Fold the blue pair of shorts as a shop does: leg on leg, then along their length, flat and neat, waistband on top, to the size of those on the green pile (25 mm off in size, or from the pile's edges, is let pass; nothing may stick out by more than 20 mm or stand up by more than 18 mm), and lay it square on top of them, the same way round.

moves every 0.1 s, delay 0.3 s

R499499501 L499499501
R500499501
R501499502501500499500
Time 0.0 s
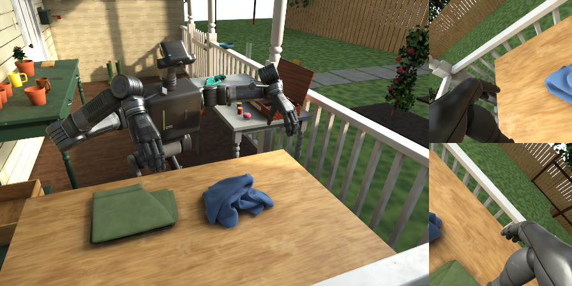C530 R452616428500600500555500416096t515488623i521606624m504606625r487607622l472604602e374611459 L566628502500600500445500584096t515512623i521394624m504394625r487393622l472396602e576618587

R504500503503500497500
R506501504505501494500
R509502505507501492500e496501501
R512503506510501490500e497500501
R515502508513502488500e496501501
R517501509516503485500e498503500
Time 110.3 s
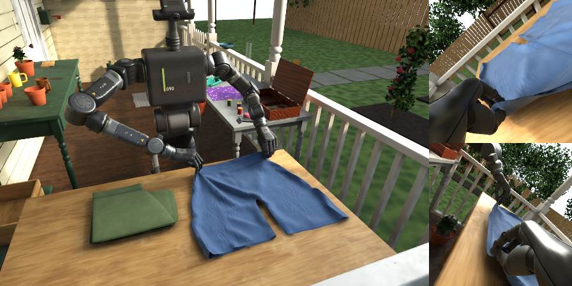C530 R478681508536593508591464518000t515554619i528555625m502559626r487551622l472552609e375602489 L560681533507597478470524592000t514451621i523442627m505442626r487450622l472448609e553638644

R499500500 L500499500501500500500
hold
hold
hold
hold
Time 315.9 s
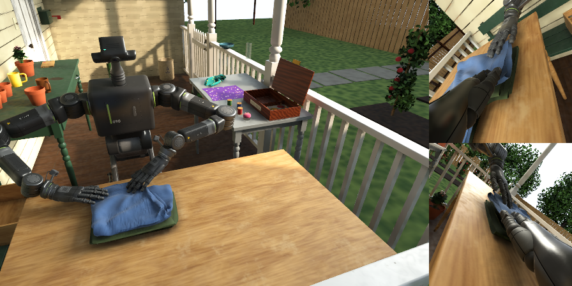C530 R373696463548588499588452499031t555604574i527645594m504656599r482647595l460624584e273637503 L430688486487598488568518571030t556397575i527357597m504347602r483355597l460377585e514642558

R499507501i500495506r500495506l501498502
R499507501m501494507r500494506
Ri500494506r500494507l500498503
Ri500494507m500493507l500498503
Rm500493507r500494507
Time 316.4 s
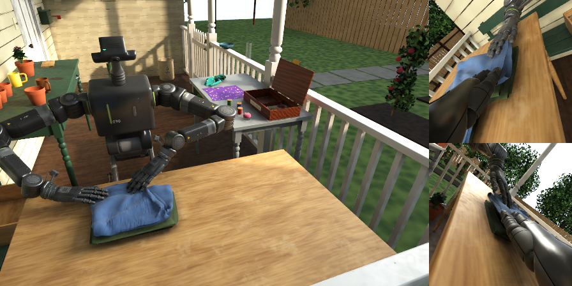C530 R374696463549587499587451500031t555604574i527645594m504655600r482647595l460624584e273638504 L430688486487598488568518571030t556397575i527357597m504347602r482355597l460377585e514642558

Ri500494507m500493507r500494507 Lr499501501
R499505501m500493508r500494507
R499499501i500494507l501498502
R499490500r500494507e499495500 Lm499505506
R499481499501500505500
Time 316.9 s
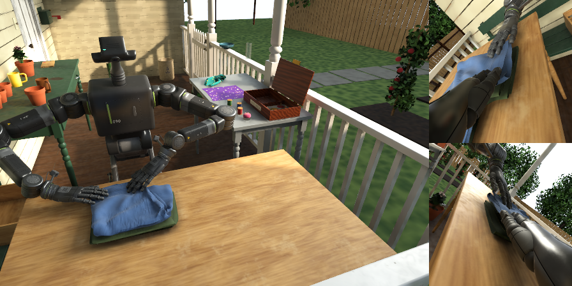C530 R374696463550587499587450500030t555604574i527644596m504654601r482645597l460623585e272638504 L430688486487598488568518571030t556397575i527357597m504347602r482355597l460377585e514642558

R500478497501500505500l500501499 Lr499501502
R501480493i500501499m500501500r500500499l499502498
R505487486501501501500i500504495m500504495r500504495 Lm499505505
R511491476501502499500m500505495r500505494
R515495469500503499500i500503496m500500499 Lr499501501
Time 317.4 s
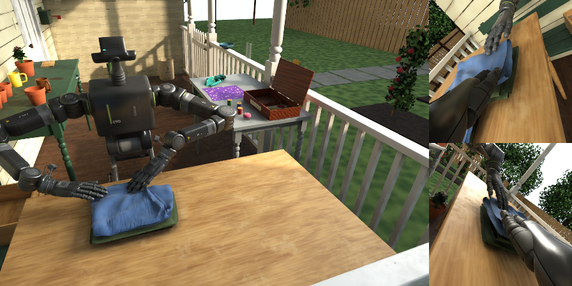C530 R373688461545589500589455499025t555604574i527639602m504648608r482640603l461622586e272634504 L430688486487598488568518571030t556397575i527357597m504347602r482355598l460377585e514642558

R517498467500504500500m500500499 Lr499501500
R517500469499505500500m500502497 Lm499505505
R517502473499505500500
R512508481499505500500 Lr499501500
R506514491e508516497
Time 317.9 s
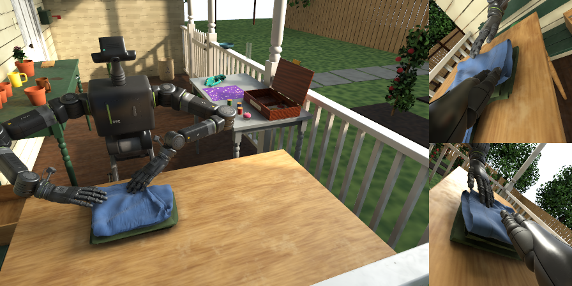C530 R380686446546589498589454494028t555604574i527643597m504651604r482644598l460623585e281636495 L430688486487598488568518571030t556397575i527357597m505347602r482355597l460377585e514642558

R501519498e504519502
R499519501 Lr499501502
R500513501
R500508502 Lr500501502
Rm500499501r499498503
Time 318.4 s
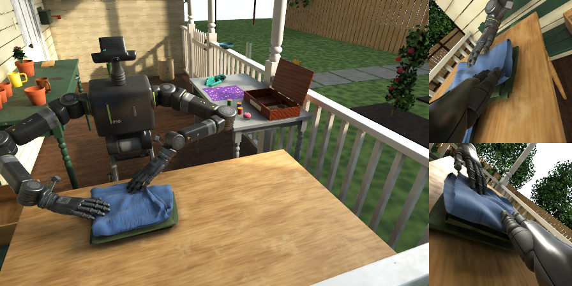C530 R383693440546589495588454490029t555604574i527643597m504654602r483646596l460623585e285643493 L430688486487598488568518571030t556397575i527357597m505347602r482355597l460377585e514641558

L501503500
R500503501i500499502r499497504
Rt501499501m500498502r499496505l501499501
R500505501r499496505
R500507501r499495505 Lr500501501
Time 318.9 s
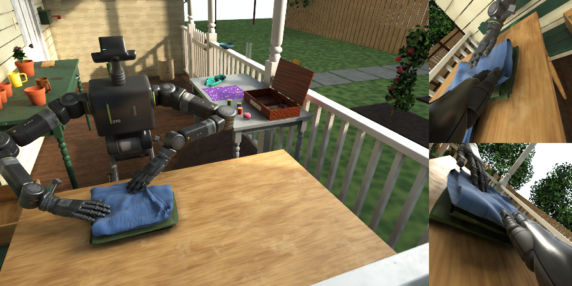C530 R383695441547588495588453490030t555604574i527644596m504654601r483647595l460623585e285644494 L430688485487598488568518571030t556397575i527357597m505347602r482355597l460377585e514642558

R500508501i500498502m500498502
R500508501t502499501r498495505
R499509501m500498503
Rl500499500 Lm498504505r501500501
R499509502i500497503r498495506l499499500
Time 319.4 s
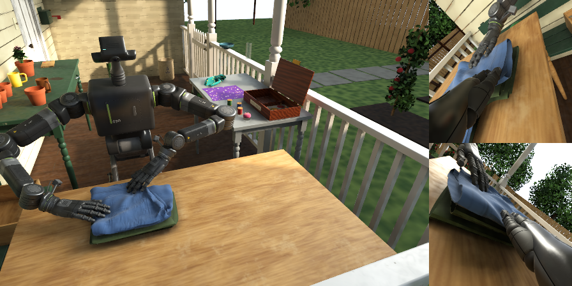C530 R383695440548588495587452491030t555604574i527644596m504654601r483646596l461623585e285645494 L430688486487598488568518571030t556397575i527357597m505347602r482355597l460377585e514642558

R499510502m501497504
Rt502498503i501497504l500500501 Lr500501500
R499510501m501496504r498494507l500499501 L501503500502500499500m498505505r500499499
Ri501496505l500500501
Rt503497503m501496504 Lr500499498
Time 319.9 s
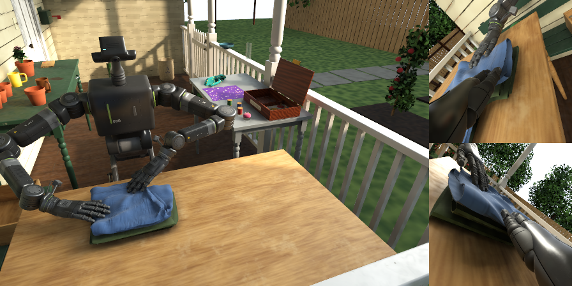C530 R383695441548587495587451490030t555605573i527645595m504655601r482646596l460622585e285646494 L430688486487598488568518571030t556397575i527357597m504346602r483355598l460377585e514642558

R499511501t502497503i500496505r498493507l500501500 Lr500499498
Rm501496505 Lr500501500
Rt502497504i500495505 Lr500502501
Ri500497503l500501498 Lr500502502
Ri500496503 Li501500500
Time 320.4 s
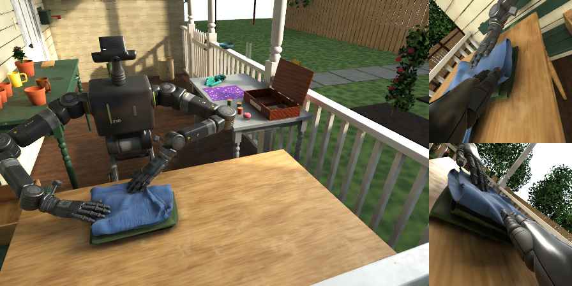C530 R383695440549587495587451490030t555604574i527644596m505654601r483645597l460623585e285646494 L430688486486598488568518571030t556397575i526357597m504346601r482354595l460377585e514642558

Rt502497503i500496504 Lm499506506r500501502
R499510501m500496504l500501499
R499506501l500502497
R499501501l500501498 Lr500501502
R499494501r498494506l500502497
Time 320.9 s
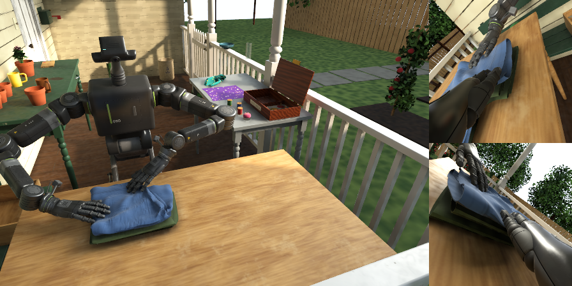C530 R383695440549587495587451490029t555604574i527643596m504653602r483645597l460622586e285646494 L430688486486598488568518571030t556397575i527356597m504346601r483355597l460377585e514642558

R500488500l500501499
R501484499500501503500l500502498 Lr499502502
R502482497500503503500t500501499i500501500m500501499r499498501 L501502501m499506507
R505482492500507502500t499502498i500503497m500503497r500501499l500502498 Lr499501501
R507484487500510502500t498503498r501505496 Lm499505506r499501501
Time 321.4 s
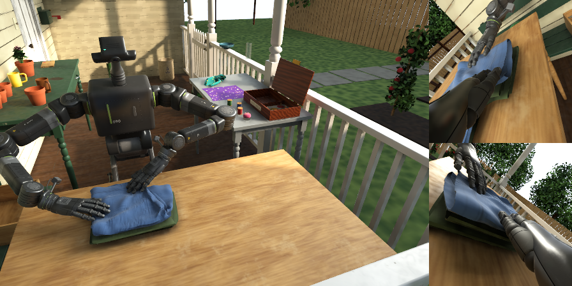C530 R383691440546589495588454490029t557601577i527640600m504650606r481640603l460623586e285642493 L430688485486598488568518571030t556397575i527356597m505347602r483355598l460377585e514642558

R509488483500511501500i500502497m500502498r502505496
R509493481500511501500t499501499i500503497r501503497e509486491
R508501481500511502500t501500499r500503497
R507506482499510502500t501500500i500503497r500502498
R505512486500507501500t499500500i500502498r500502497
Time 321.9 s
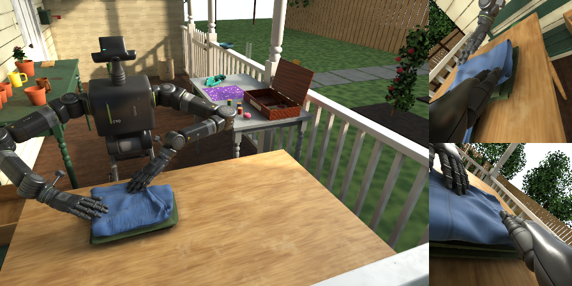C530 R387685432542590488587456475029t556604575i527642599m504653602r482643600l460624585e287636490 L430688486486598488568518571030t556397575i527356597m505347602r482355598l460377585e514642558

R502515489500504501500t499500500i500501498
R501518492t501500500
R501517494499501500500t499501500i500499501r500499501 Lm498505505r499502501
R500515497r500499501
R499512499t500499500
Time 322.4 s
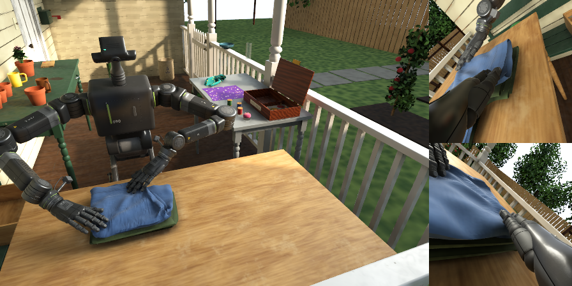C530 R388690425538591484584458466031t557603574i527645596m504653602r482646597l460624585e291635487 L430688486486598488568518571030t556397575i527356597m505347602r482355598l460377585e514642558

Rt500499501i500498502
Rt499500501i499497503r500497503 Lm499505505r500501501
Rr500497504
Ri499497504m499498502r500497504 Lm499505505
R498506501t498500502r500496505
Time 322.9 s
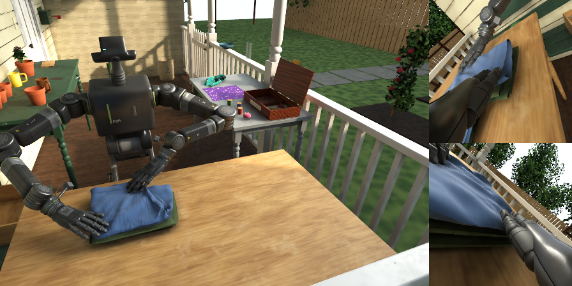C530 R389694424540590482583456467031t556604573i528645595m505655601r482647595l460624585e293641487 L430688486486598488568518571030t556397575i527356597m504347602r482356597l460377585e514642558

R498509501t499499502i498496505m498498502 Lr500501502
R498511501t498500502r500495505
R498512501t497500501i498495505m499498502r500495506
R498513501t498500502
R498514500i499495506r500494507
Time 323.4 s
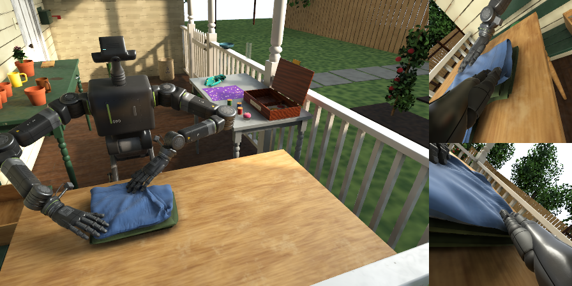C530 R389694424541589482583455467030t556604574i527645595m504654601r482647595l460624585e293642488 L430688486486598488568518571030t556397575i527356597m504347602r482355597l460377585e514642558

R497514500i499494507
R497514501m499497503r500493508
R497515501t499498503i499493508r500492508 Lm500505506r501501502
Rr501492509
R497516501i499492508m499498503r501492509
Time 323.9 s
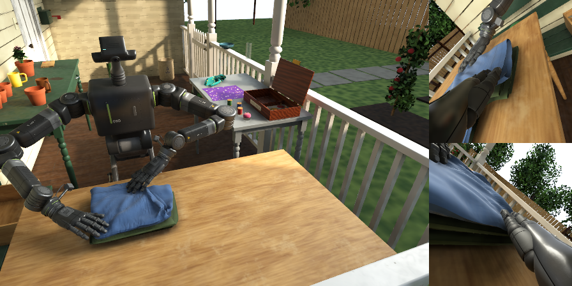C530 R389695424542589481583454467030t556605573i527645594m504654601r482647595l460624585e293643488 L430688486487598488568518571030t556397575i527356597m504347601r482355597l460377585e514642558

Rt500498503i499492509r501491509 Lr501500500
R497517501t500498504m500498503 Lr500499499
Rm500497503r501491510
Ri498491509r501491510
Rm499497503r501490510
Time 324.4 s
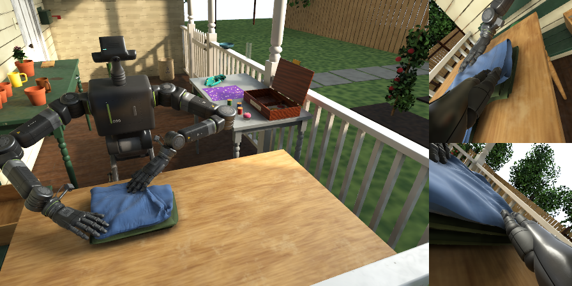C530 R389695424543588481582453467030t555604573i527645595m504654602r482646596l460624585e293644488 L430688486487598488568518571030t556397575i527356597m504346602r483354597l460377585e514642558

R497518501i498491509r501490510 L501503499m500506506r500501500
Rr501490510
Rt499498504i498491510 Lr500502500
Rm500498503 Lr500503502
R496517501i498490510r502490511
Ri498490510 L501504500r500503504
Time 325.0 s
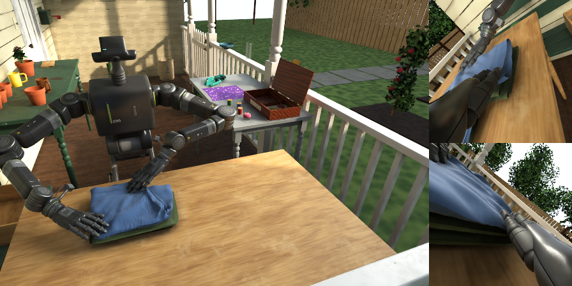C530 R389695424543588481582453467029t556604574i527644596m504653602r482646596l460624585e293645488 L430688486487598488568518571030t556397575i527356597m504346601r483355596l460377585e514642558

R497518501 L501503500m500506507r499503504
Rm500498502r502489511
Li499500500r499502502
Ri498490510 Lr500501502
R496518501r502489510
Lm500507506r500501502
Rm500499501 L501504499r500501501
Ri497490510
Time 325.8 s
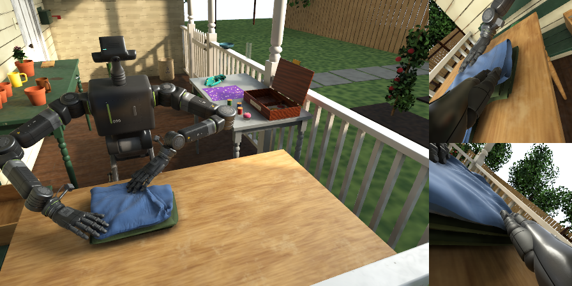C530 R389695424543588481582453467029t556604575i527644596m504653603r482645597l460624585e292644488 L430688486486598488568518571030t556397575i527356597m504346602r482356598l460377585e514642558

hold
hold
Rm499500501 Lm500506507
hold
Lm500506507
R497518501i497489510m499500500r502490510
